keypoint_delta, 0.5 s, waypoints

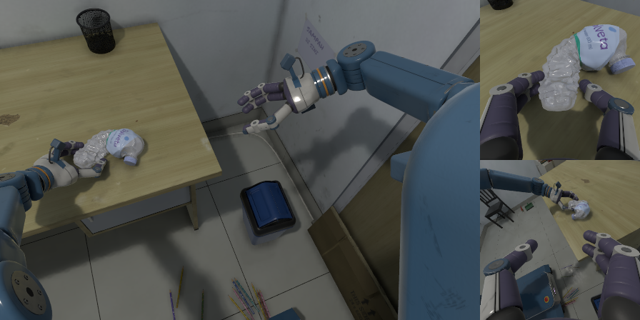R 62 523 438, -86 48 -18, -3 30 95, 71, tips 0 -44 146, 12 43 146, -12 43 146. L -326 729 450, 28 58 77, 90 11 -42, 56, tips 0 39 145, 12 -31 147, -12 -38 147. Camera 1500, 7 85 53, 100 -9 0

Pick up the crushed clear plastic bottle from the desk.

R500500500500499496500501504t500499499i500500500m500500500 L500500500496500502504501498t500501500i500507500m500500500
